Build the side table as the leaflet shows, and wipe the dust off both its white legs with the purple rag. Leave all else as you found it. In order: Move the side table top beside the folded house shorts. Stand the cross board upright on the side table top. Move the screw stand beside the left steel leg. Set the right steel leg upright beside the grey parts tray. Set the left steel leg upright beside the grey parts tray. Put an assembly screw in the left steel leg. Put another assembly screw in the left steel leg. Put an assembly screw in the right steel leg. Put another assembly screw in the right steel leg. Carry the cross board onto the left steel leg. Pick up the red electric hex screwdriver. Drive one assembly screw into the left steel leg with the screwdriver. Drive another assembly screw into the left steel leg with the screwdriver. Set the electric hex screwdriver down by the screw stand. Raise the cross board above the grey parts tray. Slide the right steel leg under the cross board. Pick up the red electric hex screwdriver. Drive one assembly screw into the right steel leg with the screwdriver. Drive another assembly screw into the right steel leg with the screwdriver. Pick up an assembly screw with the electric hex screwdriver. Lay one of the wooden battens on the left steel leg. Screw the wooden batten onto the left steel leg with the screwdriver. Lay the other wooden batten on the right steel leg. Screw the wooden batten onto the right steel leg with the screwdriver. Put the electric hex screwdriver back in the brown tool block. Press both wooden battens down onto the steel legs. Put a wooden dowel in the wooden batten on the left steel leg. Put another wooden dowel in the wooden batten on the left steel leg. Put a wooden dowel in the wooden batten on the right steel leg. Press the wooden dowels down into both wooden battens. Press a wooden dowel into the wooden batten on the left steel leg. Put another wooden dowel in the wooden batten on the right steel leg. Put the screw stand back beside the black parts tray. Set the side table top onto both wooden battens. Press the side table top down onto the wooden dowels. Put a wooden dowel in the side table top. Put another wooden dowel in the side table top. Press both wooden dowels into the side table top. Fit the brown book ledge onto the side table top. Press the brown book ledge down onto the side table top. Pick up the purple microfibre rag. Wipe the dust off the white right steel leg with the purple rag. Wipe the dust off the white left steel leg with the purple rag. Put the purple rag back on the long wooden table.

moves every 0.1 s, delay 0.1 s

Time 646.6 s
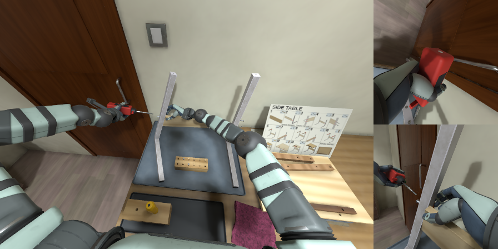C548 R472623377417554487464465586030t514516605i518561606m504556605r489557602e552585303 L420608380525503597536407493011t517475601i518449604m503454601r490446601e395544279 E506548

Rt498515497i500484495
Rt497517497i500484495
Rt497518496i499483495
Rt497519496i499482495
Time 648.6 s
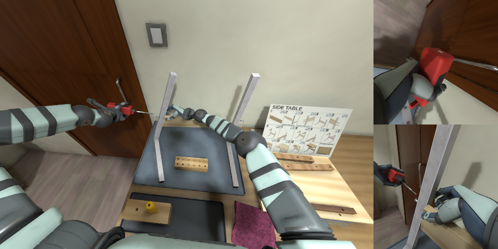C548 R472623377417554487464466587030t517515605i525559606m504556605r489557602e552585303 L420608380525503597536407493011t517475601i518449604m503454601r490446601e395544279 E506548

Ri495470487 L504500491501497500500
Rt496535486 L505500491501496500500
Ri499468486 L506501490501496500500
Rt497535486i500468486 L505500490501496501500
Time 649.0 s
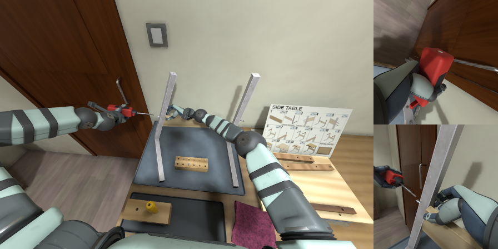C548 R472623377417554487464465587028t512517605i517560606m504556605r489557602e552585304 L421609376519501598537407493011t517475601i518449604m503454601r490446601e396543279 E506548

Rt497535486 L504501491501496501500
L505500492501497500500
L504500494501498500500
L502499496500498500500
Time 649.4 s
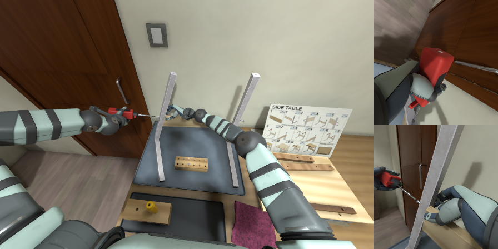C548 R472623377417554487464465587028t512517605i516560606m504556605r489557602e552585304 L423610373514499599538408493011t517475601i518449604m503454601r490446601e397543281 E506548

hold
hold
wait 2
Rt497535486 Lt507462480i498534482
hold
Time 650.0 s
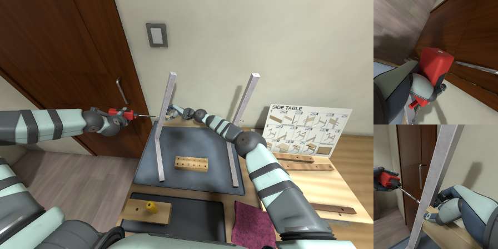C548 R472623377417554487464465587028t512517605i516560606m504556605r489557602e552585304 L423610373513499599538408494011t517475601i518449604m503454601r490446601e397543281 E506548

hold
hold
hold
hold
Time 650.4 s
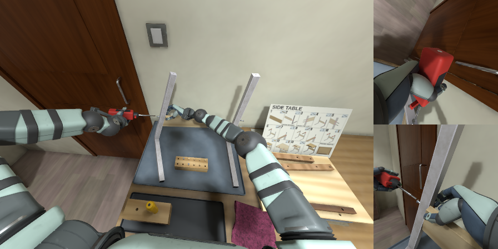C548 R472623377417554487464465587028t512517605i516560606m504556605r489557602e552585304 L423610373513499599538408494010t518474601i518450603m503454601r490447601e397543281 E506548

L501499499
hold
L502498499
hold
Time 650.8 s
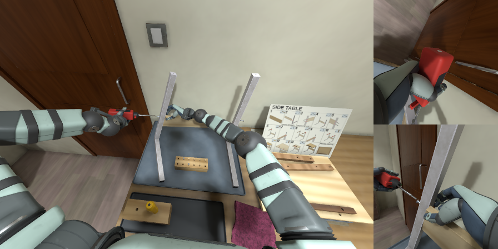C548 R472623377417554487464465587028t512517605i516560606m504556605r489557602e552585304 L423610373513499599538408494010t518474601i518450603m503454601r490447601e397543281 E506548

hold
Rt496534487i500468486
hold
Lt505463480i498532484
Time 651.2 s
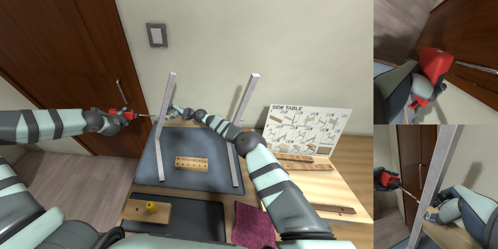C548 R472623377417554487464465587028t512517605i517560606m504556605r489557602e552585304 L423610373513499599538408494010t518474601i518450603m503454601r490447601e397543281 E506548

hold
hold
hold
hold
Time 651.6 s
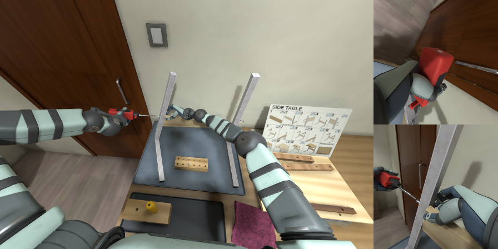C548 R472623377417554487464466587029t512517605i518560606m504556605r489557602e552585304 L423610373513499599538408494010t518474601i518449604m503454601r490447601e397543281 E506548

L501499499
L502500498
L502500498
L503500498
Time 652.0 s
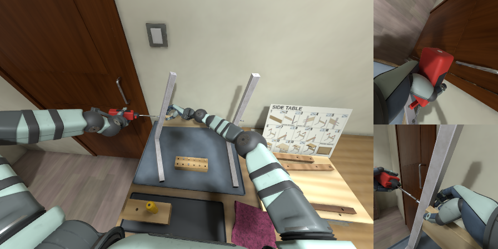C548 R472623377417554487464466587029t512517605i518560606m504556605r489557602e552585304 L423611373513499599538408494010t518474601i518449604m503454601r490447601e397543281 E506548

L503500499
Rt495534486 L504499499
L504498499
Rt494535487
